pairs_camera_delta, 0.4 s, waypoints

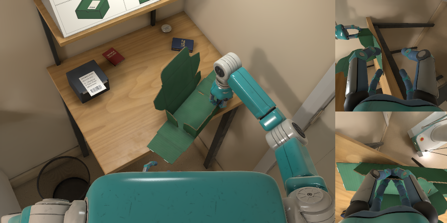R 193 -33 1324, 1 53 85, -97 19 -11, 2, tips 0 -7 123, 6 0 123, 0 9 122, -7 0 122. L -30 216 1232, 49 -44 76, 39 88 26, 63, tips 0 38 123, 38 0 123, 0 -38 123, -38 0 123. Base. Camera 2031, 6 -50 -87

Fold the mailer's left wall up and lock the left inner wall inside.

R: position x=+0 y=+3 z=+4 rotation rx=-0.4 ry=+0.2 rz=-0.4 grip=-2 thumb thumb_x=+0 thumb_y=+25 thumb_z=-19 index index_x=-33 index_y=+0 index_z=-30 middle middle_x=+0 middle_y=-32 middle_z=-27 ring ring_x=+30 ring_y=+0 ring_z=-28 | L: position x=+0 y=+0 z=+26 rotation rx=+3.0 ry=+2.3 rz=+0.0 grip=+1 thumb thumb_x=+0 thumb_y=+0 thumb_z=+0 index index_x=+0 index_y=+0 index_z=+0 middle middle_x=+0 middle_y=+0 middle_z=+0 ring ring_x=+1 ring_y=+0 ring_z=+0 | base forward=+0 left=+0 turn_left=+0.0
